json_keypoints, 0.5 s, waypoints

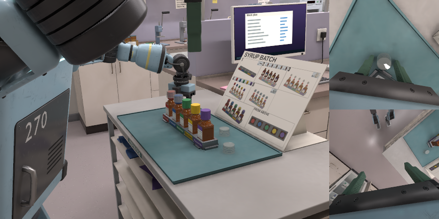R 425 -75 400, 0 0 -100, 0 100 0, 110. L 369 660 28, 0 0 -100, 82 -58 0, 56. Base. Camera 425 -631 457, -10 95 -31, 100 9 -5
{"right": {"points": [425.5, -74.8, 520.4, 425.4, -139.8, 400.4, 425.5, -9.8, 400.4]}, "left": {"points": [368.6, 659.4, 147.9, 400.4, 637.8, 28.0, 337.9, 681.8, 27.8]}, "base": [0.0, 0.0, 0.000]}

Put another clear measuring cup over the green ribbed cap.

{"right": {"points": [425.5, -74.8, 520.5, 425.4, -139.8, 400.5, 425.5, -9.8, 400.5]}, "left": {"points": [368.5, 659.4, 151.9, 389.7, 645.3, 32.0, 348.5, 674.3, 31.8]}, "base": [0.1, 0.0, 0.000]}
